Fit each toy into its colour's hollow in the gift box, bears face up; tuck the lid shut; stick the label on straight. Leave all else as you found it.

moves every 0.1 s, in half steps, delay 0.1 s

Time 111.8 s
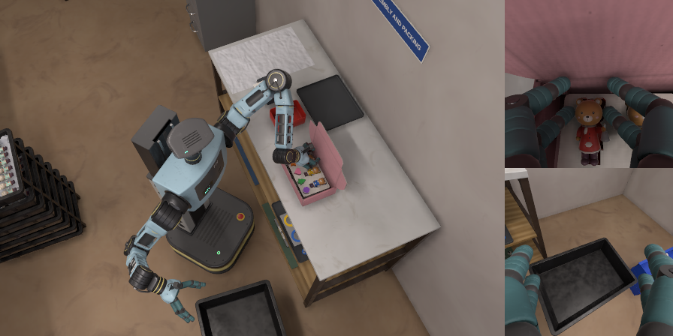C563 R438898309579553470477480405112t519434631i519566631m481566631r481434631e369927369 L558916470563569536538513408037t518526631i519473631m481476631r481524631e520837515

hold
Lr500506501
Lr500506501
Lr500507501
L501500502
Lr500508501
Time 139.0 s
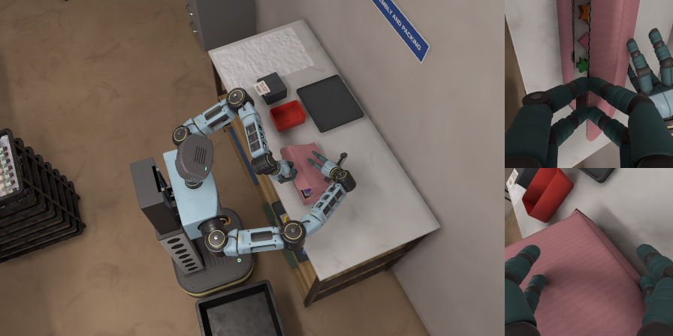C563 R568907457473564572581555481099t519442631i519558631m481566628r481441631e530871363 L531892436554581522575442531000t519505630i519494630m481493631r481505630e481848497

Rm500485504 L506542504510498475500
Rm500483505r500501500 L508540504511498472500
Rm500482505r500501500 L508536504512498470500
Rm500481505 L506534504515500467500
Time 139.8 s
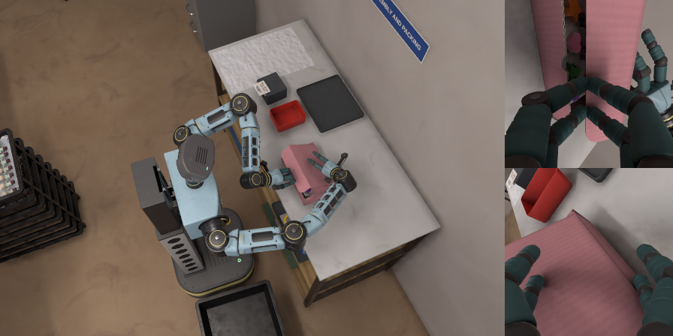C563 R568907457473564572581556480099t519442631i519558631m481557631r481440630e530871363 L532902436578553533549415520000t519505630i519493631m481493632r481505629e484848490

R494502500501498497500r500504501 L501524502519500459500e511488438
R494502500502496495500m500488502 L501522502519500459500e508480429
R493504498502496495500m500490502r500503501 L506522504513500467500e505482432
R491506499502494495500m500492501 L508524505e501484457
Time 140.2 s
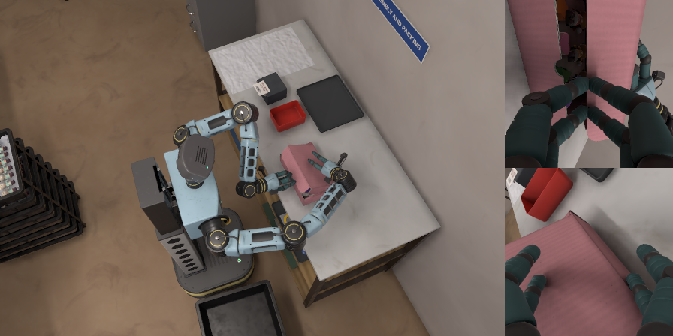C563 R568908457473564572582554482099t519442631i519558631m481552632r481442631e530871362 L533906436588531537529405511000t519506630i519494631m481493632r481505629e485846479

R490508497502494493500m500494501 L514520508499500498500e498492484
R490510497502494493500m500495501 L516516509495500508500e496494508
R490512497502494493500m500497501 L519510510493500515500
R492512496502494495500m500498500 L519504510494500517500t500497499m500509495r500495498
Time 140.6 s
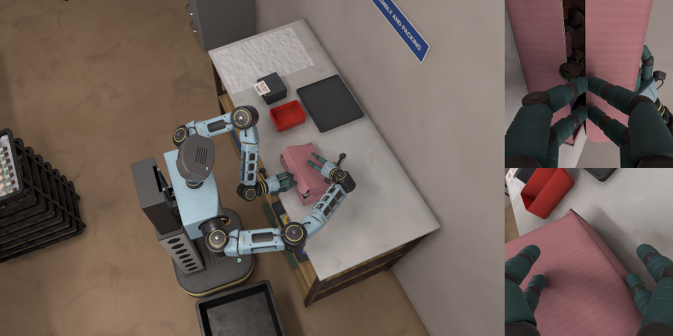C563 R568908457473564572584552485099t519442631i519558631m481552633r481441631e530871361 L535909437587532537530405513000t518505629i519494631m481493632r481505629e485845478

R492514496502494495500m500499500 L516502509492500518500t500496499i500510496m500511495r500494498
R492514496502494493500m500501500 L512502508493500515500i500511495m500511494r500493497
R492516495502492493500r500504502 L508504505493500515500i500512495m500512494
R492518495501492491500m500502500r500505502 L506504504494502513500t500496498i500514494m500513493r500492496
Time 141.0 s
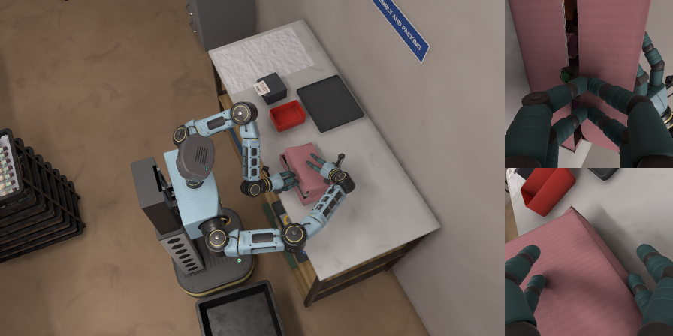C563 R567910457473564572586550488099t519442631i519558631m481554632r481441631e530872361 L537910438583542535539409516000t518504629i519493631m481494631r481505629e484844482

R493518494501492491500m500502500 L505502502494500513500t500495498i500515493m500514493r500490496
R493520494503492490500m500502499 L503500501t500494497i500516492m500516492r500489495
R493518494503492490500m500502499r500506501 L501498502498500505500t500494497i500518491m500517491r500488494
R493516494502494493500m500502499r500507501 Lt500493496i500519490m500518490r500487493
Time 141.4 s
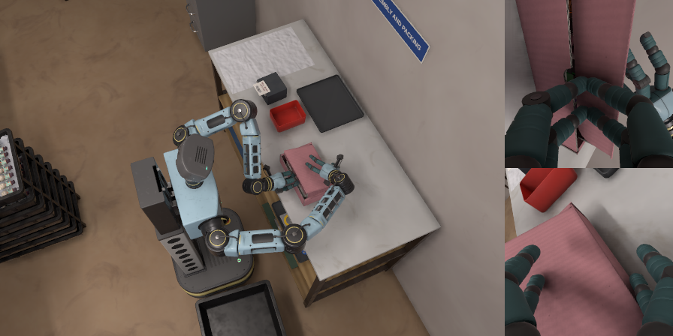C563 R567911456473564572588548491099t519442631i519558631m481556632r481440631e530873360 L537911438581548534544412519000t518503629i519493631m481493631r481504629e484845484

Li500520489m500520489r500487493
Rm500501500r500508502 Lt500492496i500521488m500521488r500486492
Rm500501500r500508502 Li500522488m500522488r500485492
Lt500491496i500523487m500523487r500484491
R496510495500496494500r500509502 L503496501
R496510495500492489500 L497496499501500502500t500497498i500516491m500515491r500491495
R494510496503490486500 L488496496499500503500t500509501i500500497m500499497r500505500
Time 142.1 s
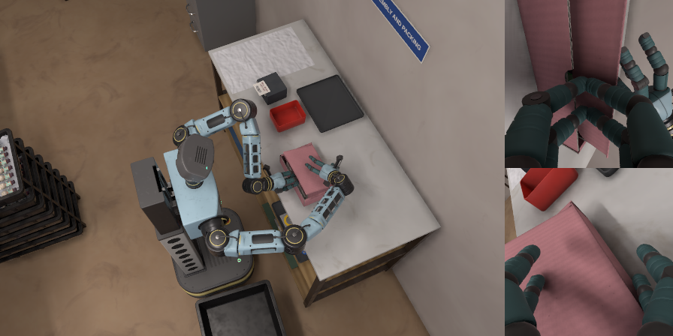C563 R566912456472563572588547492099t519442631i519558631m481559631r481440631e530874360 L537911438581549534545413519000t518503628i519493631m481493631r481503629e484845484

R495510498504486482500 L478490491498500505500t500516502i500489499m500488499r500515502
R494510500507482478500r500509502 L471484491496500508500t500517503i500488500m500487500r500516503
R492510503508480476500r500509502 L473474502495500510500t500516504r500515503
R492508507509478473500 L473464519495500515500
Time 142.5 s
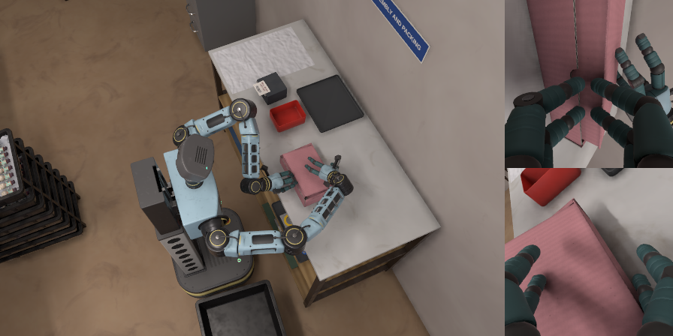C563 R566913456472564572592540499099t519442631i519558631m481559631r481443631e530875359 L533910437579552533548415520016t518516630i519484631m481484631r481515630e483844486

R492506507509476473500 L469454548492500518500t500502500r500503500
R491504510509476471500r500506501 L465450577491498522500
R491506510509476473500 L465462607489498523500i500499500e421484625
R491506510509478473500 L467478625489498523500t500499500
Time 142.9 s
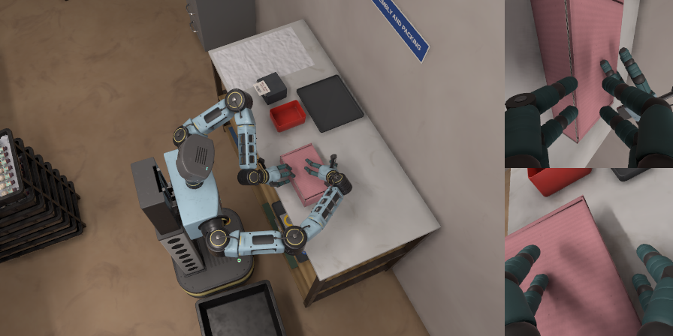C563 R565914457472564572596527513099t519442631i519558631m481559631r481445632e530875360 L528903445573561530557421524024t518521631i519481631m481480631r481520631e475840501

R494504507508482480500r500504501 L469492635489498523500
R495506504505488485500r500503501 L469498640491498522500
R498494501500498494500 L469498641491498522500
R500476496496506501500r500502501 L469500640493498522500e371546595
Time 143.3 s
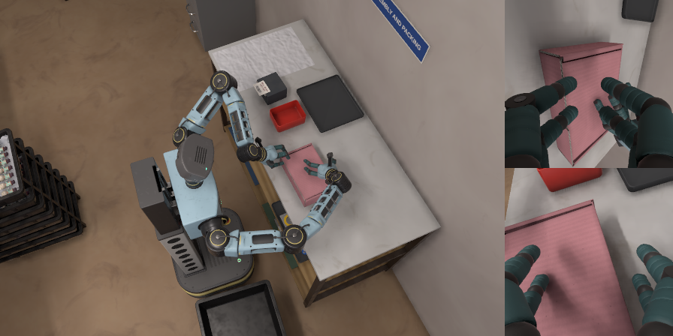C563 R564913459472564572596518522099t519442631i519558631m481559631r481445632e530876361 L523901467564572527566431528024t518520631i519480631m481480631r481520631e456844523

R503450490493518515500 L468500638494496517500e370554580
R505428485487530528500r500499500 L463502637495496515500e370558563
R504432482480544544500r500496499e497452492 L459504637
R503448480474552552500 L456506636
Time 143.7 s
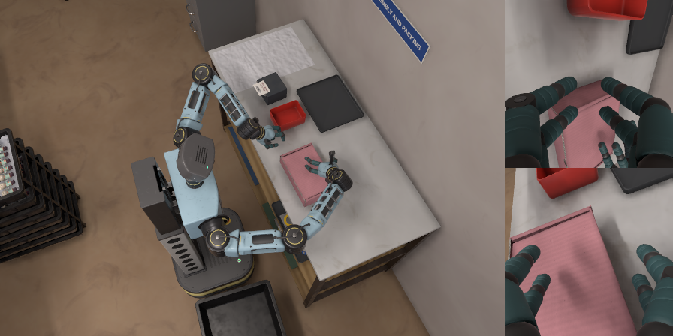C563 R565905457473565571595529510099t519442631i519558631m481559631r481446632e530870359 L518901490556579524572439532024t518520631i519480631m481480631r481520631e434854535

R504462477470558558500 L454508634502498499500
R504468475471558560500 L451510633505496496500
R504470475469560560500 L447512633507496491500
R502470476469558560500 L442516630510496486500
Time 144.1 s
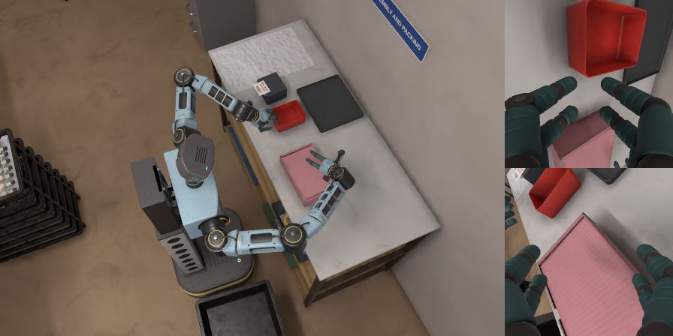C563 R566898454474567569578557474099t519442631i519558631m481559631r481443631e529864358 L511903513556579524572439532024t518520631i519480631m481480631r481520631e412869538

R502472476470558558500 L439518629510496481500
R502474476471554555500 L436518628513496478500e378608441
R501478480478544544500 L434518627514496475500
R501484485483532534500 L435518624516498473500
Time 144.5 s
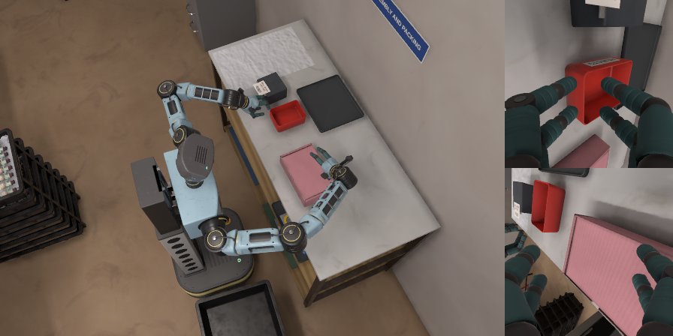C563 R566894450473570566543570443099t519442631i519558631m481559631r481443631e528860358 L501905535564571529564429530024t518520631i519480631m481480631r481520631e391887530

R501490491490520519500 L438520621516498473500
L440518614514496475500e438552429
L451514593511496479500e459538447
L463510567509498484500e476528464
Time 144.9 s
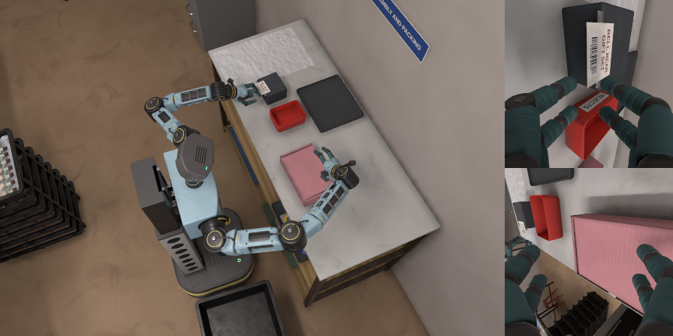C563 R566893449473571565527571435099t519442631i519558631m481559631r481443631e528859358 L492908555574558534553419525024t518520631i519480631m481480631r481520631e379897518

L478504538
hold
L495498504
hold
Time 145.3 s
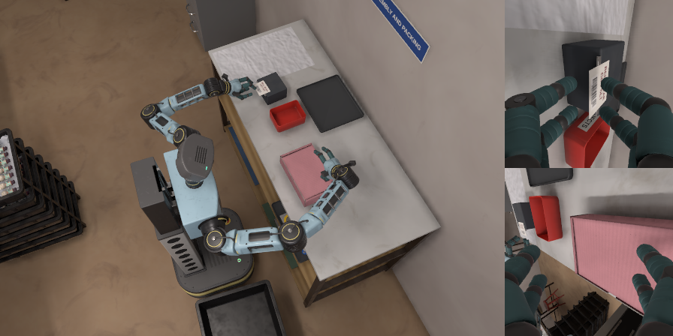C563 R566893449473571565527571435099t519442631i519558631m481559631r481443631e528859358 L488909562577553536548415523024t518520631i519480631m481480631r481520631e377899515

hold
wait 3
R498498494 L500496496
hold
L500496496
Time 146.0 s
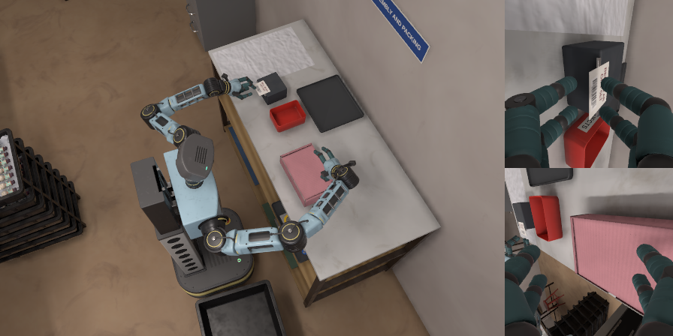C563 R566893449473571565527571435099t519442631i519558631m481559631r481443631e528859358 L489909562576553536548415523024t518520631i519480631m481480631r481520631e377899515

hold
hold
L508502497500498500500
L516506498
L529512502
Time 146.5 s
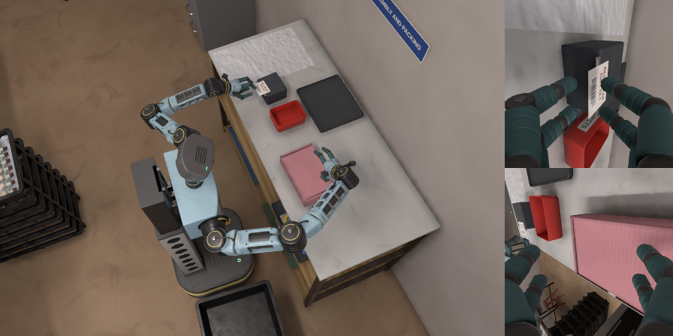C563 R566892448473571565527571435099t519442631i519558631m481559631r481443631e528859358 L489909562576553537548415523024t518520631i519480631m481480631r481520631e378898516

L534512506
L533510509
L526506507
L515504505
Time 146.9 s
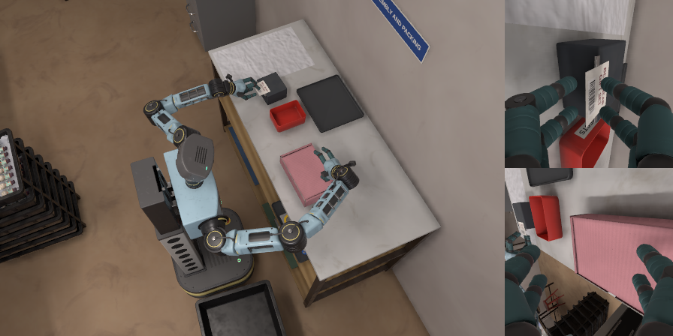C563 R566893449473571565527571435099t519442631i519558631m481559631r481443631e528859358 L495912563576553537548415523024t518520631i519480631m481480631r481520631e381896521

hold
hold
hold
Lt500495500i500505500m500505500r500496500
hold
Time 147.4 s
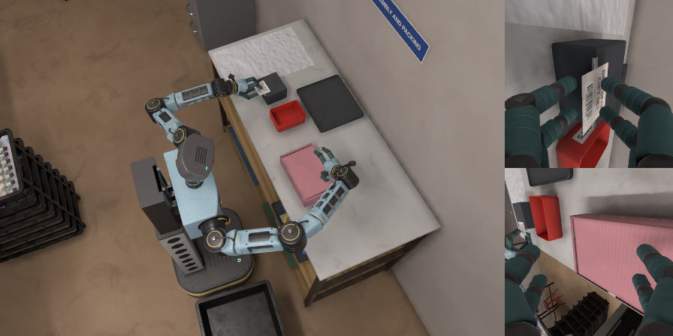C563 R566892448473571565527571435099t519442631i519558631m481559631r481443631e528859357 L496912564576553537548415523024t518520631i519480631m481480631r481520631e382896521

Lt500495500i500505500m500505500r500496500
Lt500495500i500505500m500505500r500496500
Lt500495500i500505500m500505500r500496500
Lt500495500i500505500m500505500r500496500
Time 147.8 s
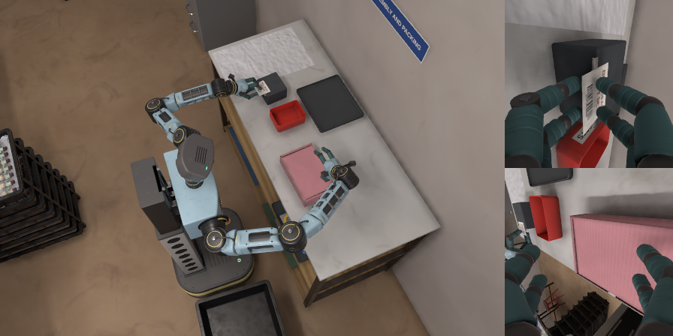C563 R566892449473571565527571435099t519442631i519558631m481559631r481443631e528859357 L496912564576553537548415523011t518513631i519486631m481486631r481515631e382896521

Lt500495500i500505500m500505500r500496500
Lt500495500i500505500m500505500r500496500
Lt500495500i500505500m500505500r500496500
Lt501500500i500505500m500505500r500496500
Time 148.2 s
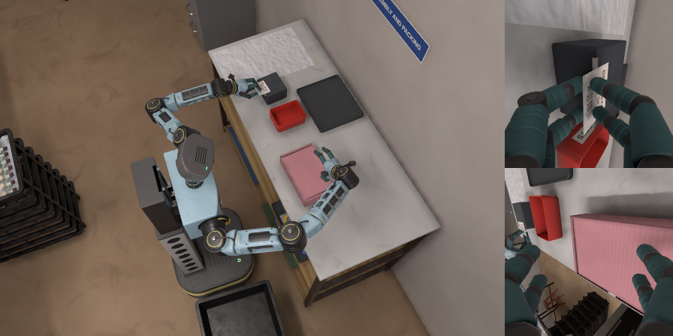C563 R566892449473571565527571435099t519442631i519558631m481559631r481443631e528859357 L496912564576553537548415523001t518508631i519491631m481492631r481511631e382896521

Lr500496500
Lr500495500
Lt500492496i500507496m500508496r500493496
Lt499486494i500515492m500516491r500485492
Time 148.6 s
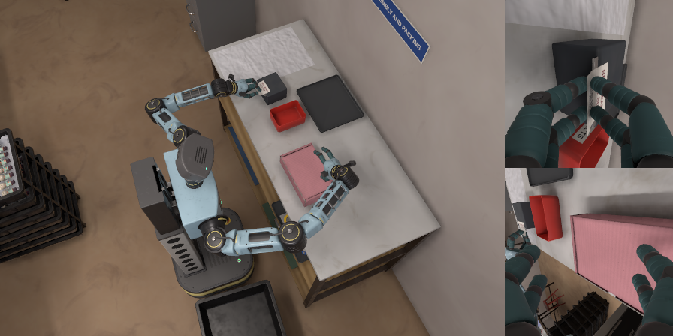C563 R566892448473571565527571435099t519442631i519558631m481559631r481443631e528859358 L496912564576553537548415523000t519509632i519494632m481494632r481508632e382896521

L499498498t499481491i500522487m500523486r500478487
L499490498498498505500t500483492
L499478498493498511500
L497462497493500515500t500485492
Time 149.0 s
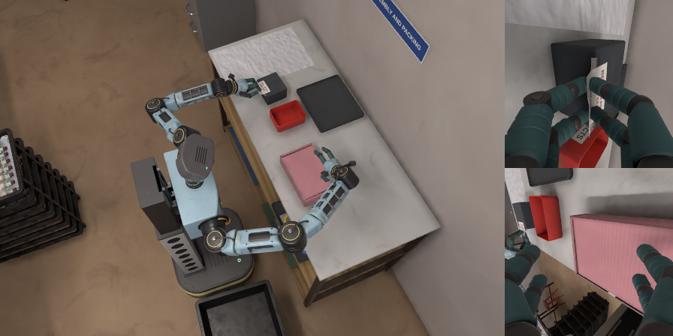C563 R566893449473571565527571435099t519442631i519558631m481559631r481443631e528859357 L496912564575554537549416524000t519506631i519495631m481496630r481507630e383895522

L495448491491500516500i500522487e524480525
L497434474494502513500e528480524
L504428447495502510500e528480524
L523450419496502508500e529472528
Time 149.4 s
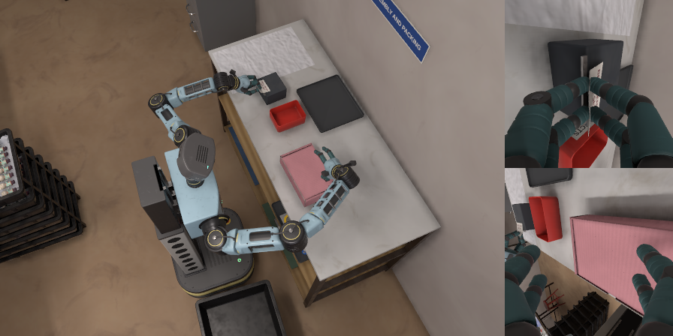C563 R566892449473571565527571435099t519442631i519558631m481559631r481443631e528858357 L496904562570563534556422528000t518506631i519495631m481495631r481506630e386891526

L546474400e542464533
L557488383498502505500e548458538
L560490375
L559490372499502503500
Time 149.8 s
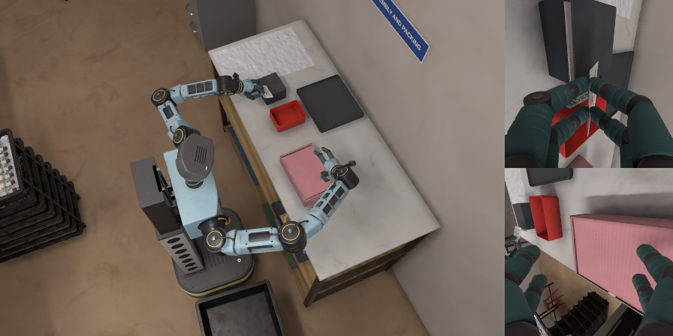C563 R567893449473571565527571435099t519442631i519558631m481559631r481443631e528859357 L503900546568566533559424528000t518506631i519495631m481495631r481506630e394885532

L559492372499502503500
L559494372497504503500
L560494373497504503500
L560496373497504503500
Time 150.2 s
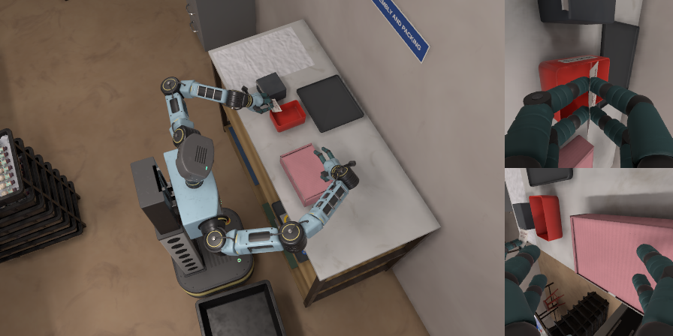C563 R566893449473571565527571435099t519442631i519558631m481559631r481443631e528858357 L513898525567567532561426528000t518506631i519495631m481495631r481506630e409871538

L559498372e634406499
L559500372497504503500e639408483
L560502373e641414467
L560502373e642426452
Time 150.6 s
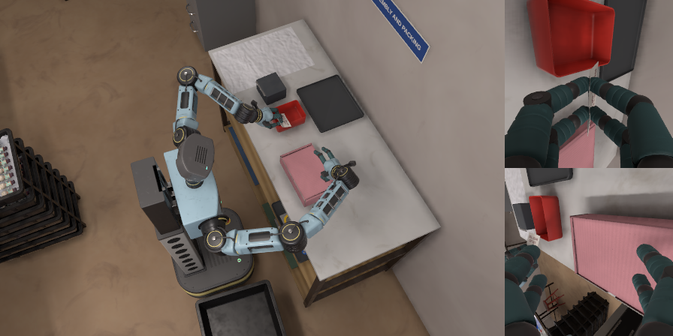C563 R566893448473571565527571435099t519442631i519558631m481559631r481443631e528859357 L523898504566569531563427528000t518506631i519495631m481495631r481506630e432856536

L559504372499502503500e640438440
L559506372497504503500i500521487m500523485e634452429
L559508372e627464421
L560508373496504501500e619476411
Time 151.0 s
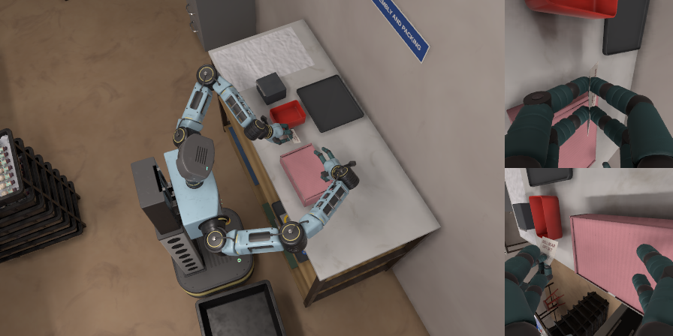C563 R567893448473571565527571435099t519442631i519558631m481559631r481443631e528858357 L533899483565570530564429528000t518506631i519495631m481496630r481506630e455846525

L558510374499504503500e610486406
L556514381e596496407
L550522392499504503500e583506412
L537532416
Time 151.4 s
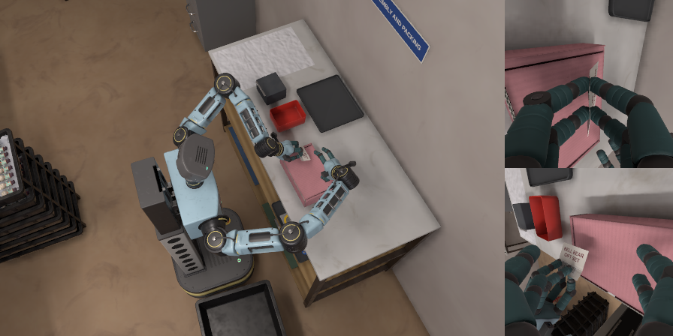C563 R567893448473571565527571435099t519442631i519558631m481559631r481443631e528859357 L543902462564572528566430528000t518506630i519495631m481496630r481506630e472845509

L523542440
L510544464
L505540479
L500528489
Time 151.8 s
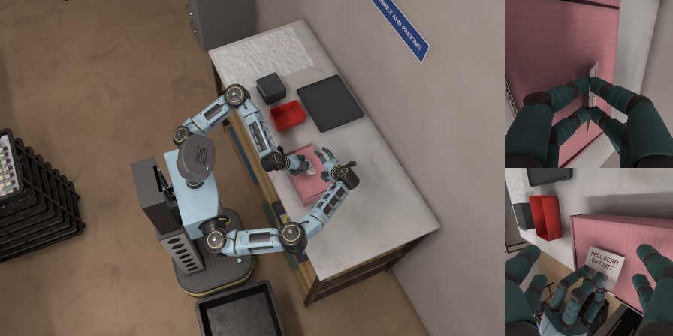C563 R567893448473571565527571435099t519442631i519558631m481559631r481443631e528859357 L547908452564572528567431527000t518506630i519495631m481496630r481506630e478848502

hold
hold
hold
hold
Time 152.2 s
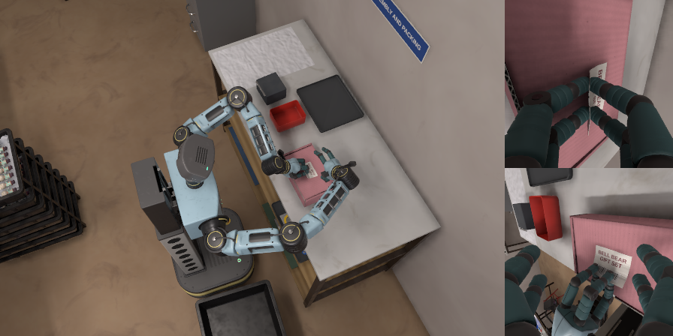C563 R567892448473571565527571435099t519442631i519558631m481559631r481443631e528859357 L547911451564572527567430527000t518506630i519495631m481496630r481506630e479849501

hold
hold
L497500503
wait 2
L497498503
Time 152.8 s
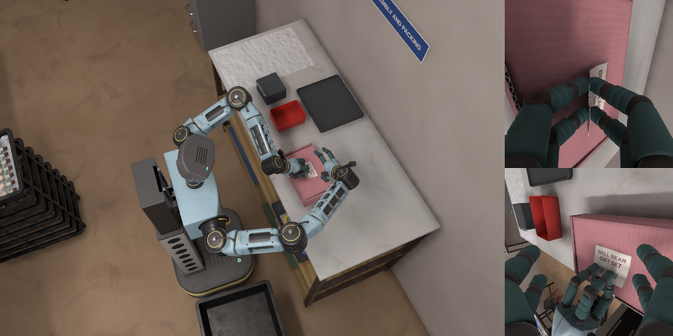C563 R567893448473571565527571435099t519442631i519558631m481559631r481443631e528859357 L547911451564572527567430527000t518506630i519495631m481496630r481506630e479849502

hold
L498498501
hold
L498498501500498500500
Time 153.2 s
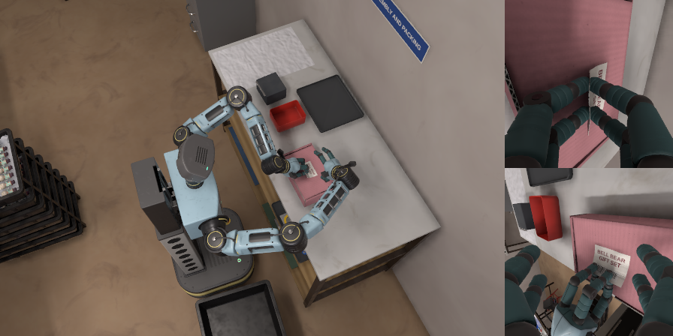C563 R567893448473571565527571435099t519442631i519558631m481559631r481443631e528859357 L547911452564572527567430527000t518506630i519495631m481496630r481506630e479849502

L497498499500496500500
R491502503500498500500 L497500499497494503500
R478508510501496497500 L499500498493496511500t500486493
R463516520502494495500e500498494 L500500500492498518500
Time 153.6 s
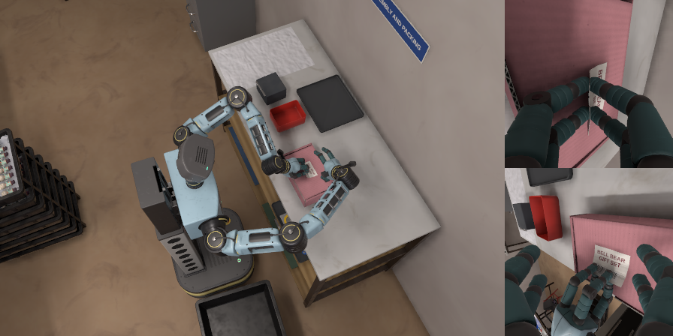C563 R566893448473571565528571435099t519442631i519558631m481559631r481443631e528859357 L547911452563573528567431529000t518506630i519495631m481496630r481506630e479849501

R447526528503490490500e498496490 L501500502489500523500
R442532532505490490500 L501502502489500523500
R449536530 L501504502489500523500
R463532522 L501504502492500518500
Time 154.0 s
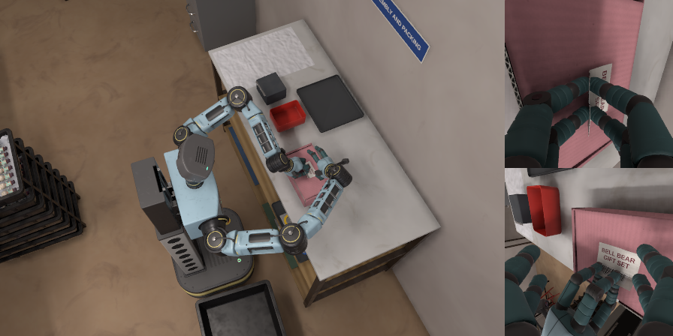C563 R558897453473571565534570438099t519442631i519558631m481559631r481443631e528858355 L547912452553581524574442533000t518506631i519495631m481496630r481506630e479850502

R478528515 L501502502494500513500
R488524507
R492520503
R496516501
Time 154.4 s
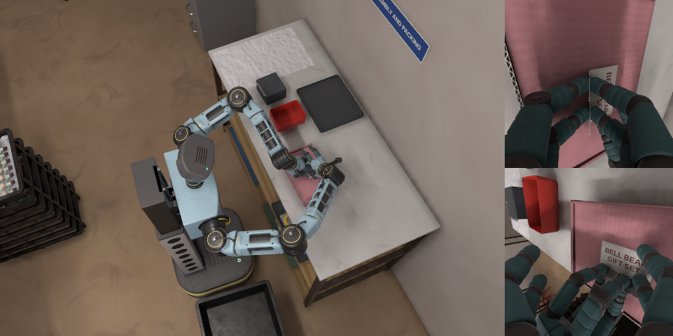C563 R555902456473571565535571438099t519442631i519558631m481558631r481443631e528860355 L547912452546586521579449535000t518506631i519495630m481496630r481506630e480851502

L497498499
hold
hold
Ri500501500m500506499
